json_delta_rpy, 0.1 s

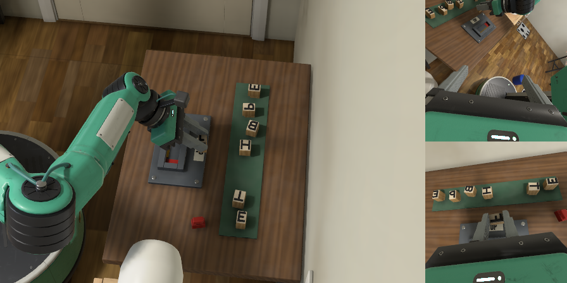R 609 -320 82, 66 -19 -73, -27 -96 0, 27. L 523 55 241, -18 -75 -63, -92 -9 38, 110. Base. Camera 425 -1118 1340, 14 52 -84, 97 -25 1

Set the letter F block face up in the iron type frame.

{"right": {"position": {"x": -2.7, "y": 3.3, "z": 0.2}, "rotation": {"roll": 0.4, "pitch": 0.0, "yaw": 4.2}, "grip": 0.00}}
